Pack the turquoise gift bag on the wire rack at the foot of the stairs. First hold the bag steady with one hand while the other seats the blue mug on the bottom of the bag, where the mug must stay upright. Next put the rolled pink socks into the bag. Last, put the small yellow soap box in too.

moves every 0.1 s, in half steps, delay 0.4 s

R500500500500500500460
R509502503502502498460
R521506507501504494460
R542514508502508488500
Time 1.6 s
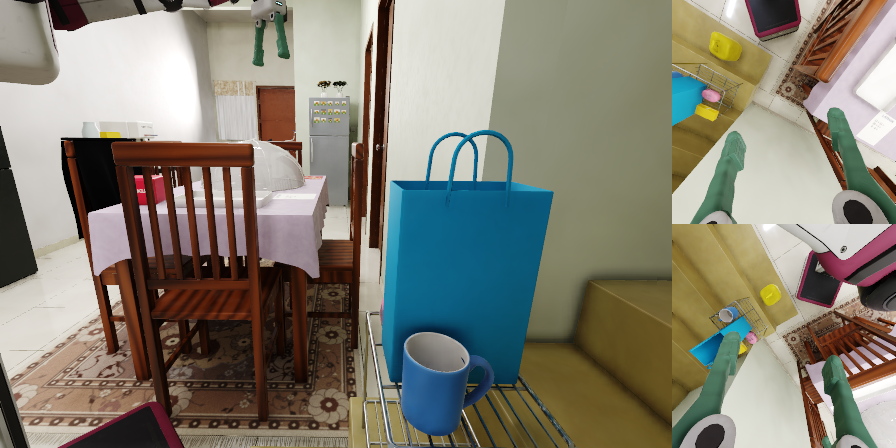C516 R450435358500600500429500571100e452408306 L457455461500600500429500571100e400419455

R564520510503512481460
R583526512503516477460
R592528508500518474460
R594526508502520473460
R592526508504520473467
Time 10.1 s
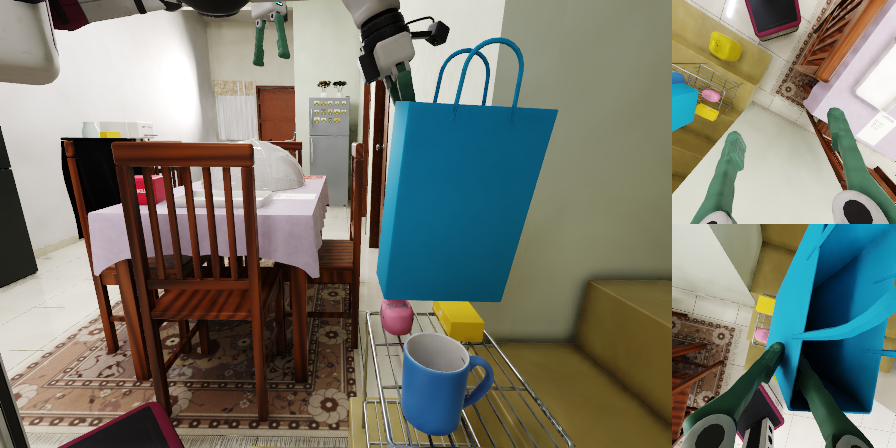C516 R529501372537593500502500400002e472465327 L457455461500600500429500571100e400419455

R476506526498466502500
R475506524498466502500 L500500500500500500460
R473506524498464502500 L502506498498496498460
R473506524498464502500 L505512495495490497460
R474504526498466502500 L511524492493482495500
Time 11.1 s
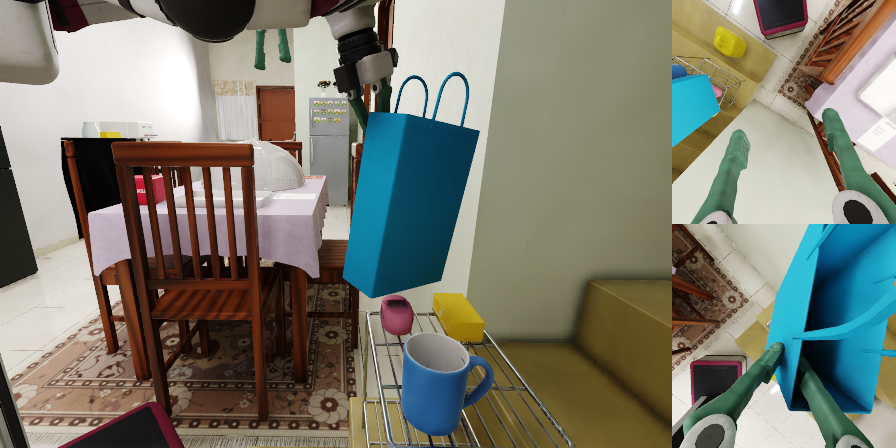C516 R517504384528595515557497418002e471469329 L459458460502600497424503565085e401422456

R471502521500464500500 L511532482483470496500
R471502521502464500500 L511532482483470496500
R471500521502466498500 L511530480482470499500
R471500521502466498500 L509528480482472499500
R470500519504466497500 L507528479482472501500
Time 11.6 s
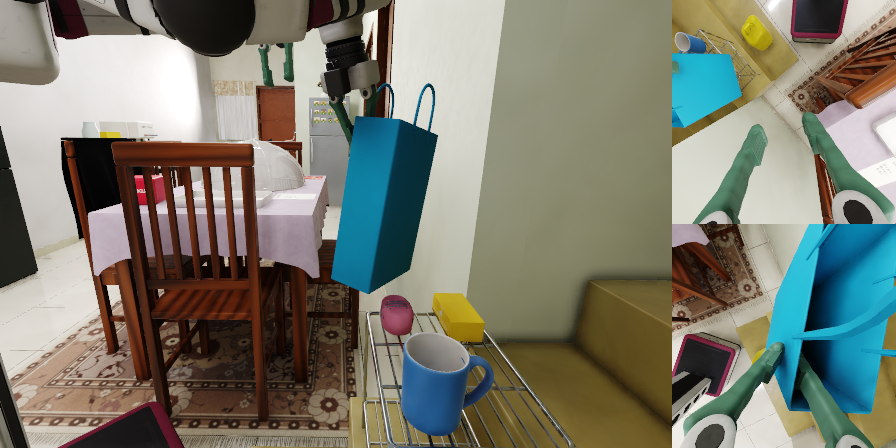C516 R509506391520595524583496445002e470473330 L464469455509598483409515538036e401435458

R470500519504464497500 L507526479482472501500
R468498517504464497500 L507524481480472501500
R468498517504466497500 L507524481480472501500
R470498519505466495500 L505522479480472503500
R470498517505466495500 L503520479478474503500
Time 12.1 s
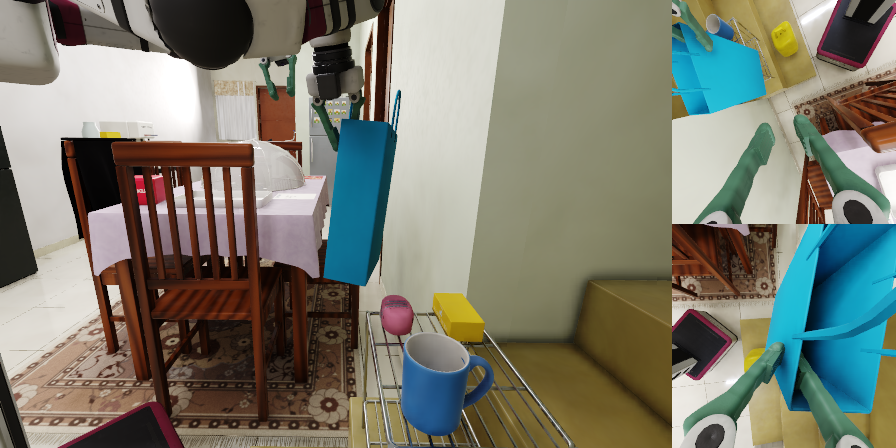C516 R502506396513594530596495472002e469475330 L466477450516595472403520511026e401444459

R468498515506466497500 L503518481478474503500
R468496515505466495500 L501516482479474505500
R470496515505468495500 L501514482481476505500
R474496512505470495500 L502514484483478505500
R479496509506478497500 L500510486486484504500
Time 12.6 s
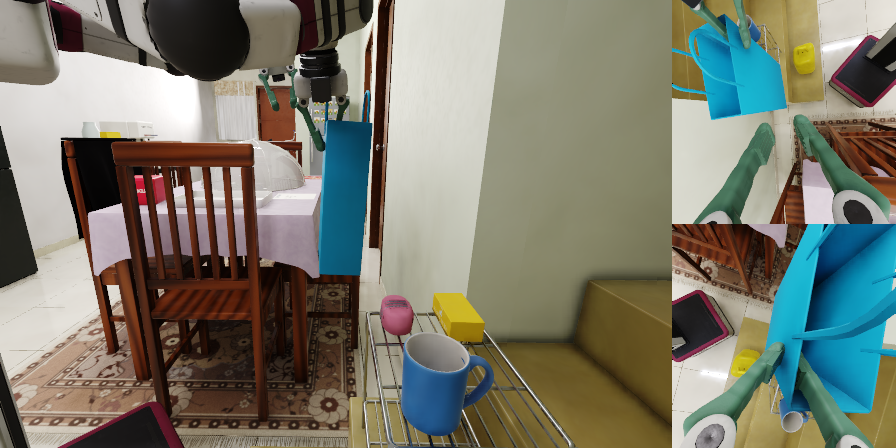C516 R494506401505593537600492505002e467477331 L468483445523588459403517481026e399454459

R487498506504486499500 L501504492490490502500
R494500503502492500500 L499502496
hold
R500498500
L500498500
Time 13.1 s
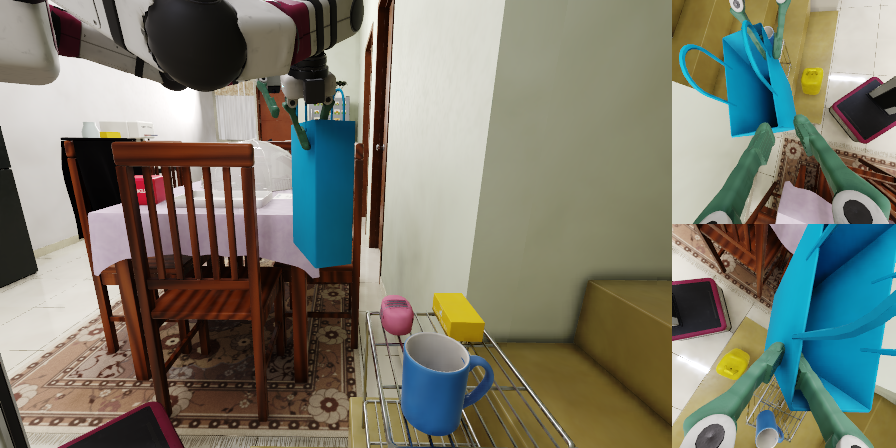C516 R486505405498591542594487533002e466480332 L469487440529582450409507459026e397462458

hold
hold
L501506494500498500500
L504514485
L508526474498498500500
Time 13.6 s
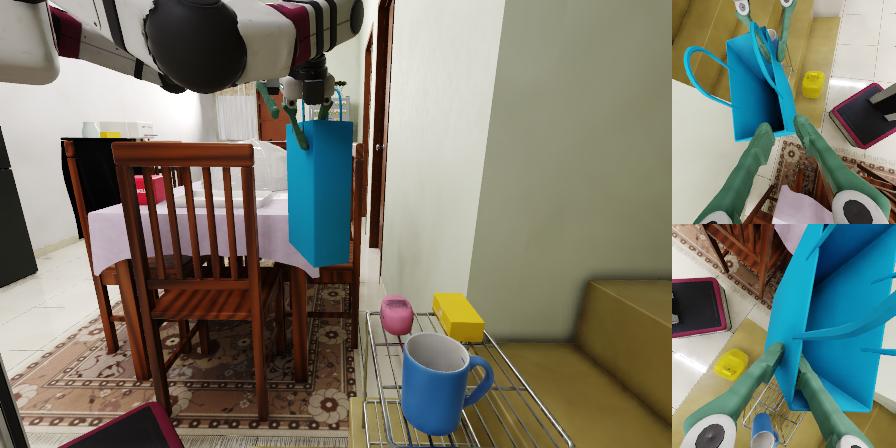C516 R485505405496591542592487536002e466480332 L469487440530581449410506457026e397463458

L513536468498496500500
L513540468500496500500
L512542474
L509542482500498500500
L506540487
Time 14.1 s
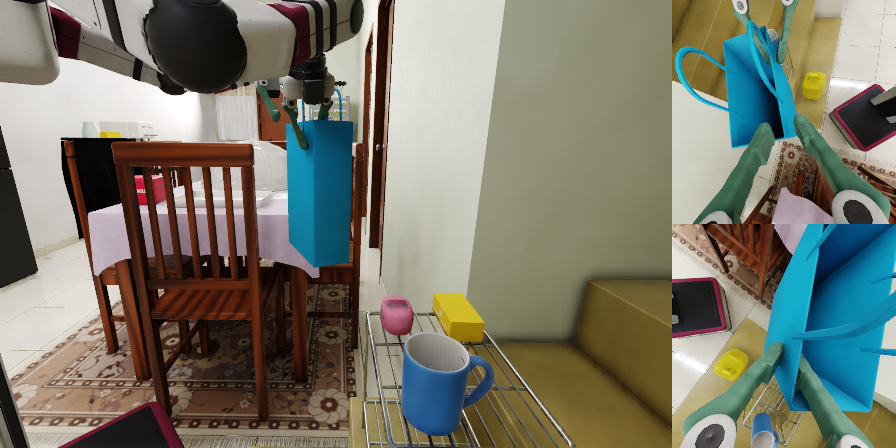C516 R485505405496591542592487536002e466480332 L470491436530580449411506456026e397465456

L505528491
L503518493
hold
L500502500
L500500500500500500474
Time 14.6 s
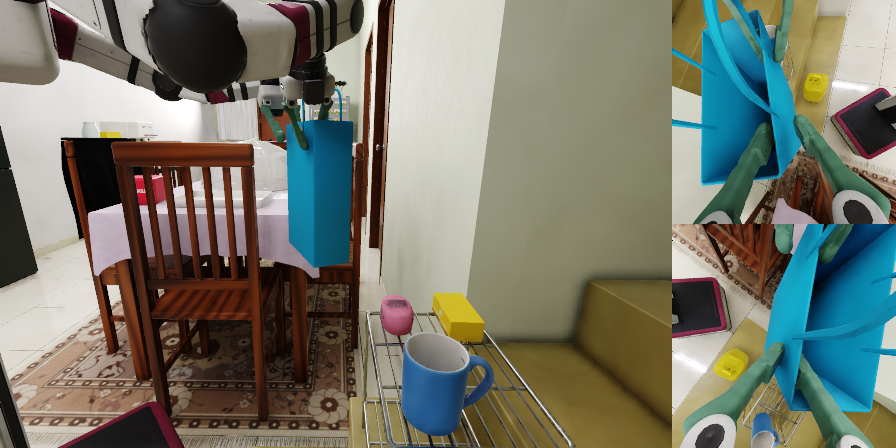C516 R485505405496591542592487536002e466480332 L473503430531580449412505454026e397469451

hold
hold
hold
hold
hold
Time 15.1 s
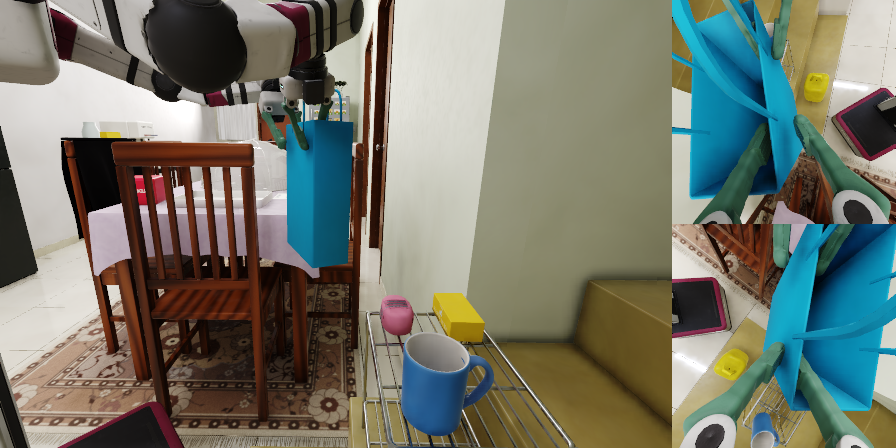C516 R485505405496591542593487536002e466480332 L474505429531580449412505454026e398469450

hold
hold
hold
hold
R500500500500500500516
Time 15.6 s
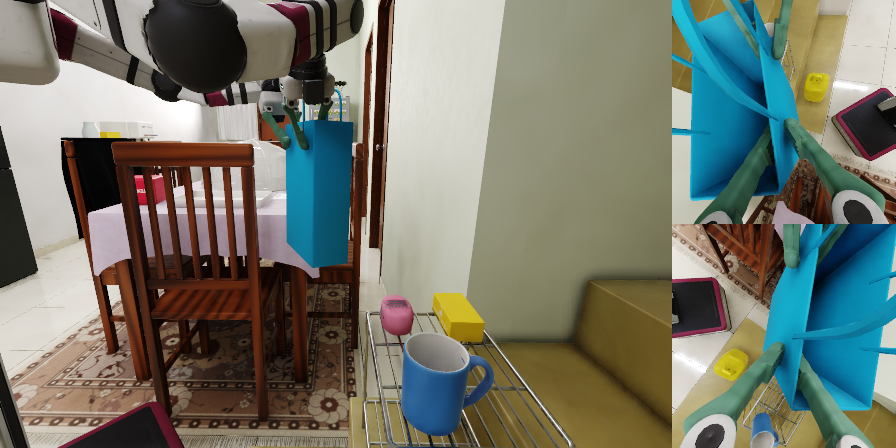C516 R485505405496591542592487536002e466480332 L474505429531580449412505453002e398469450

hold
hold
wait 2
R498498500
hold
hold
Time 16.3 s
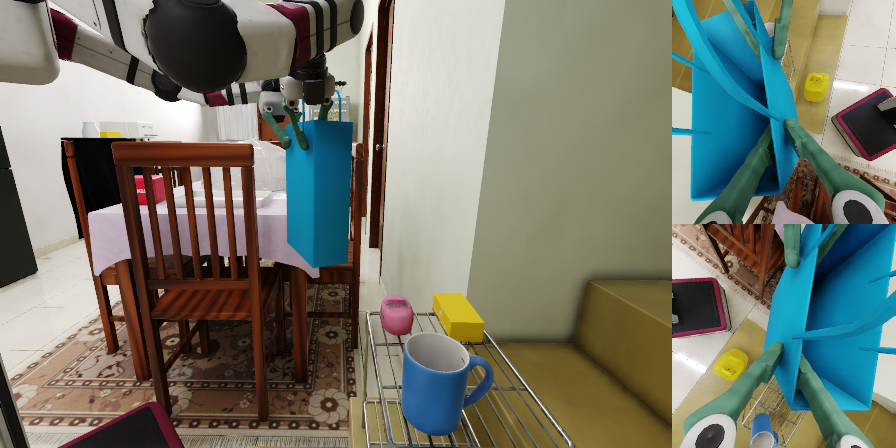C516 R485505405496590542592487536007e466480332 L474505429531580449412505453001e398469450

R500494500
R500484500
R502468498
R503448495
R509440491498504500500
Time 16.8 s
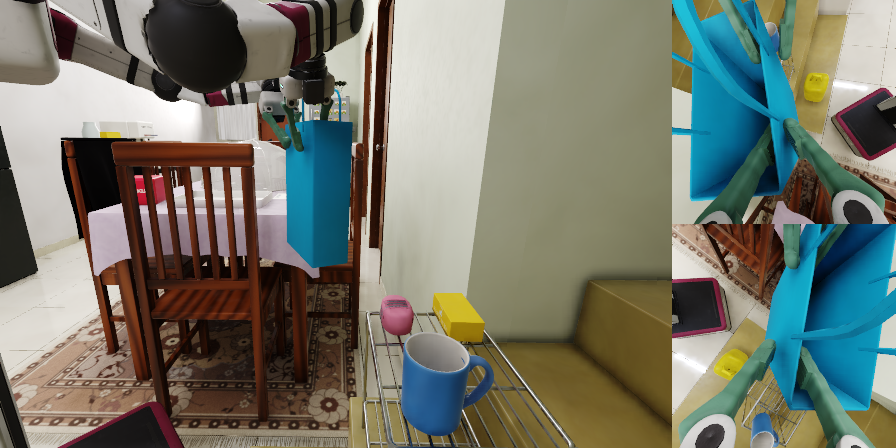C516 R485505405496590542592487536022e466480332 L474505429531580449412505454001e398469450

R518444483496508501500
R531458475494514503500
R544476469493524505500
R551492466491530505500 L500500500
R553500464491534505500 L500506500
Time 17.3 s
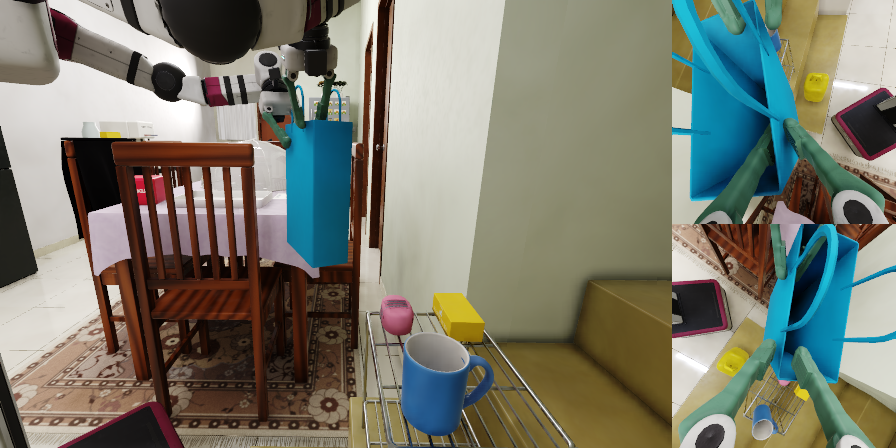C516 R487493404497591542593487534022e470473332 L474505429531580449412505454001e398469450

R551502462490534503500 L500512502502500498500
R550502458490534503500 L502518502
R548500456491534505500 L502522502502502498500
R546498455491536505500 L500524502501502496500
R543498453491536505500 L500522502
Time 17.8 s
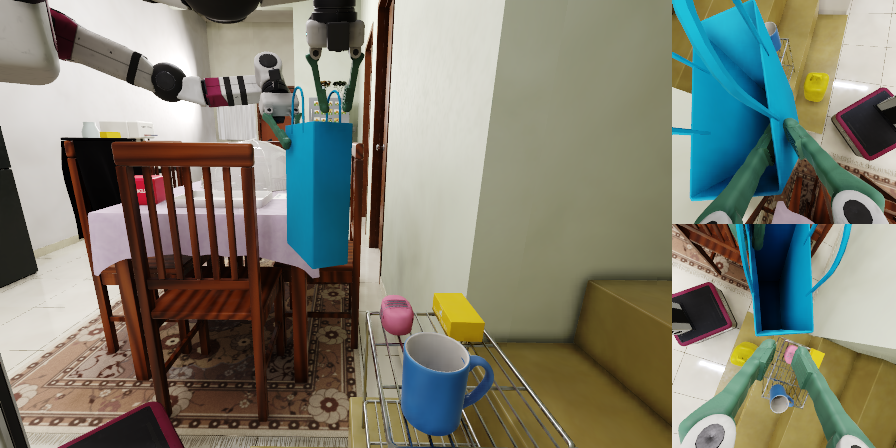C516 R502489393503594534600494507022e473464329 L474506429531581450412506454001e397470450

R541498451490534503500 L500514502
R537498450490534503500 L500506502
R535496448491534505500
R532496447491534505500
R530494445493536505500
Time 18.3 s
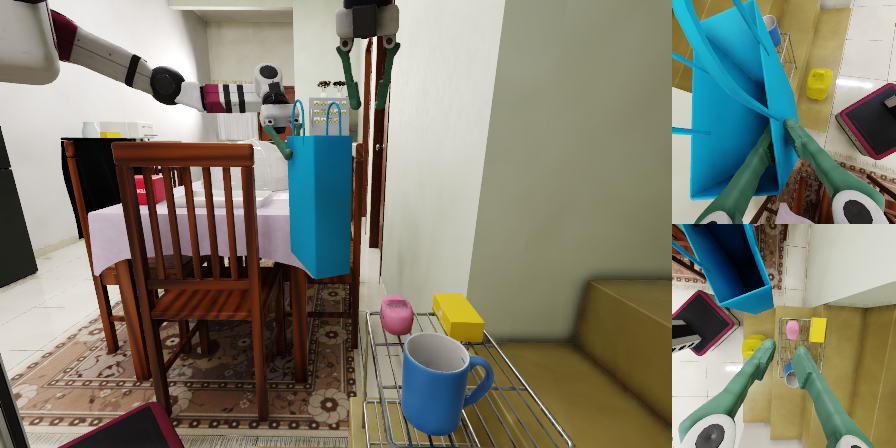C516 R513489382507597525597499477022e474459327 L474512430533580450411508454001e397471450

R528494445493536505500
R524494444493534505500
R522494442492534503500
R518492443493536505500
R515492441493536505500
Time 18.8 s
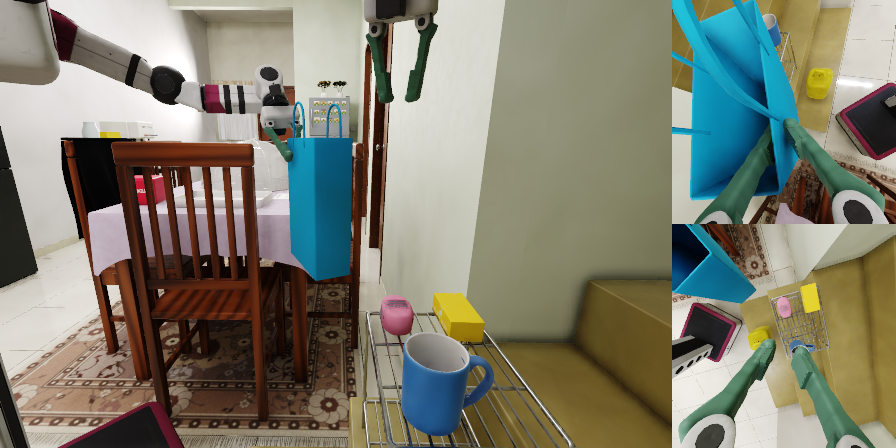C516 R523488367507599515584502446022e474454325 L475513430533581451411508454001e397471450

R513492441493534505500
R509492442495534505500
R505492443495536505500
R503490443495536505500
R500490445495532507500
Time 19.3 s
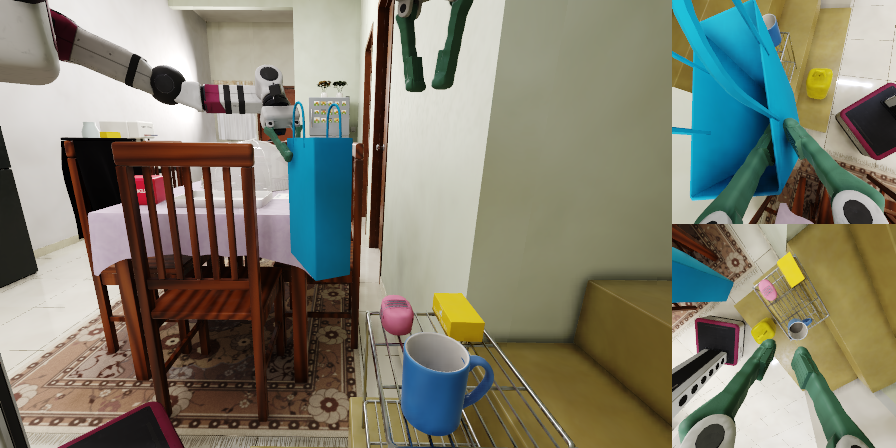C516 R528486351506600507562502421022e474449323 L474512430533581450411508454001e397471450

R499492456495526505500
R499496470496520503500 L500500500
R498498484498512502500
R499498494
R500498498
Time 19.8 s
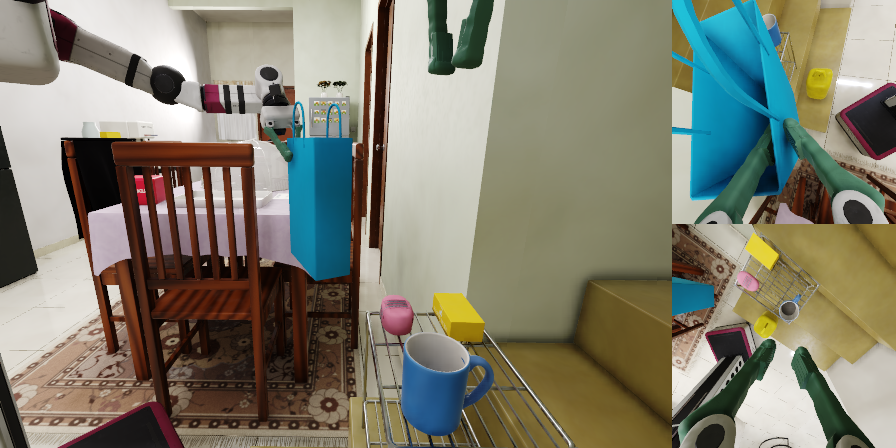C516 R530484335501600501532501405022e473444321 L474512430533581451411508454001e397471450

hold
hold
R498500500 L498500500
R498506500e500508498 L498506500e500510500
R500516500e500516500 L500516500e500518500
R500524500e500526500 L500524500e500526500
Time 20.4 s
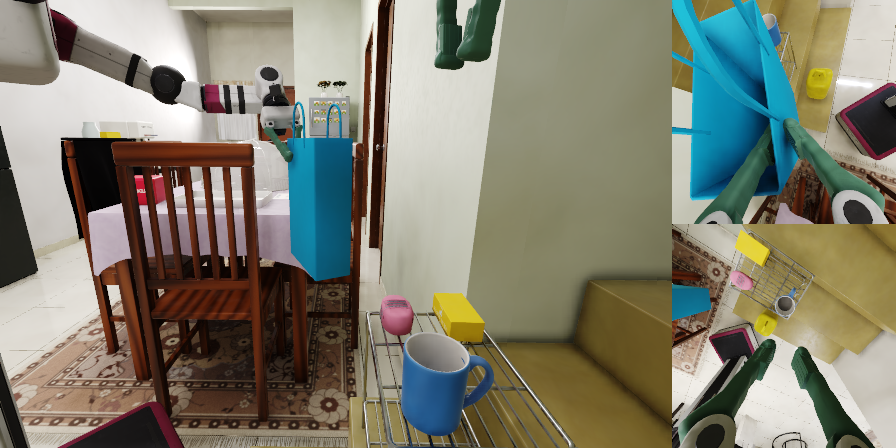C516 R530483333500600500526500404022e473443321 L475513430533581451411508454001e397471450

R500530502e500532500 L500530500e500532500
R500538500e500538498 L500538500e500538500
R498546500e500544498 L500544500e500542500
R498552500e498548498 L500550500e500544500
R500548500e500546498 L500548500e500544500
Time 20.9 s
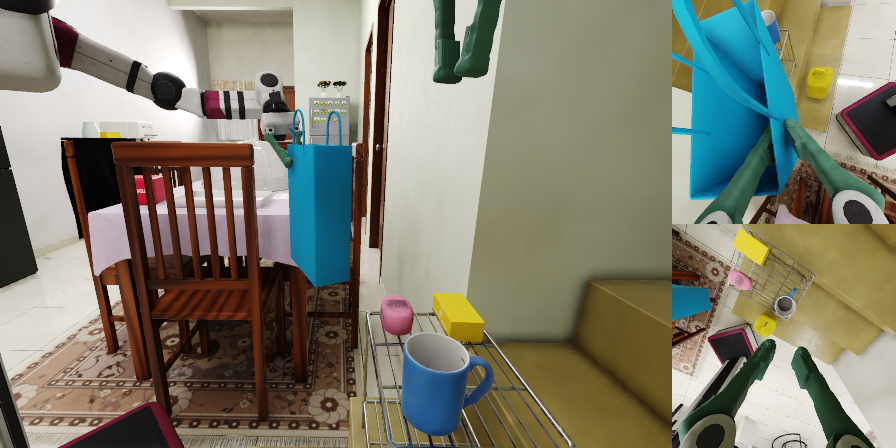C516 R530488333500600500527500404022e473447321 L474517430533581451411508454001e397474450

R500542500e500542500 L500540500e500544500
R498542500e500542500 L498540500e500544500
R498542500e500542498 L498542500e500542500
R498538500e500540500 L500538500e500540500
R500538500e500540500 L500538500e500542500
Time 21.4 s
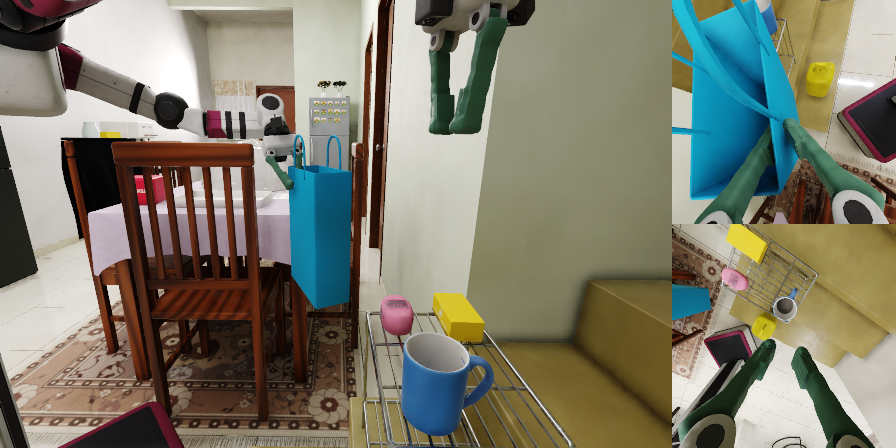C516 R530501333500600500527500404022e473459321 L475530430533580450411508454001e397486450

R500540500e500542500 L500542500e500542500
R500540500e500542500 L500540500e500544500
R498540500e500542500 L500540500e500544500
R498542500e500544498 L498542502e498544500
R500540500e500542500 L498540500e498542500
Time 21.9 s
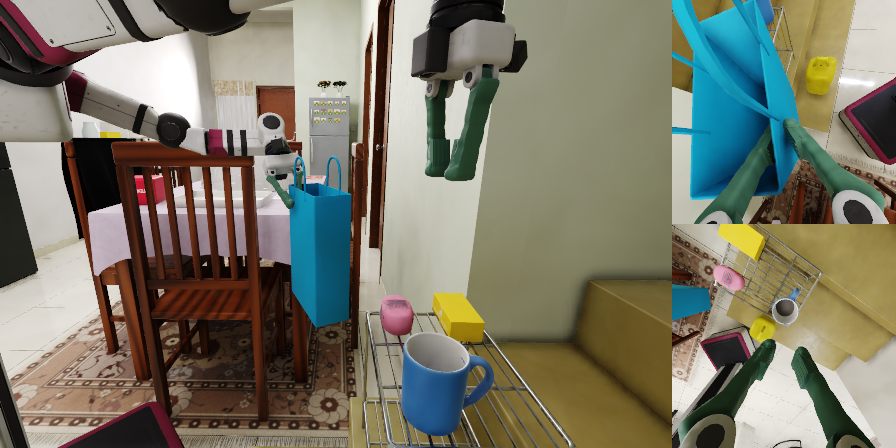C516 R530512333500600500527500404022e473470321 L474542430533581451411508454001e397497450

R500538500e500540500 L500536500e500540500
R498540500e500542500 L500538500e500542500
R498542500e500544498 L500542500e500544500
R500542500e500542500 L500544500e498544500
R500542500e500542500 L500542500e498542500
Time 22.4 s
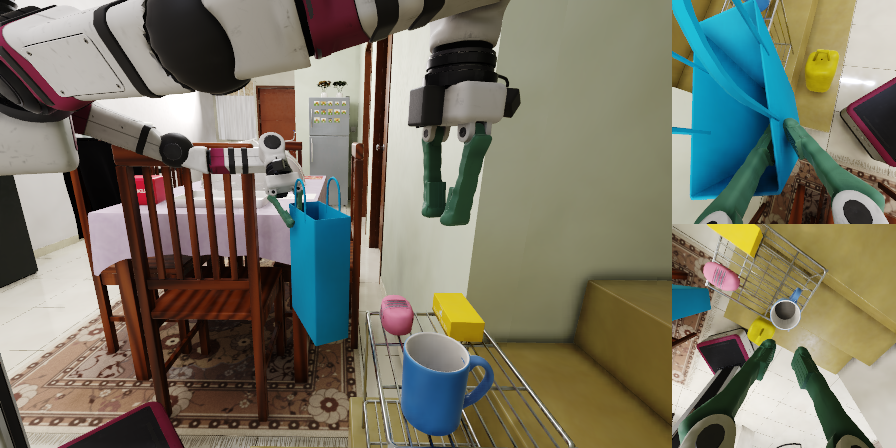C516 R530524333500600500527500404022e473482321 L474553430533581450411508454001e397509450

R500542500e500542500 L498540500e500542500
R498540500e500540500 L498538500e500542500
R498536500e500538500 L500536500e500540500
R500538500e500540500 L500538500e500540500
R500538500e500540500 L500538500e500542500
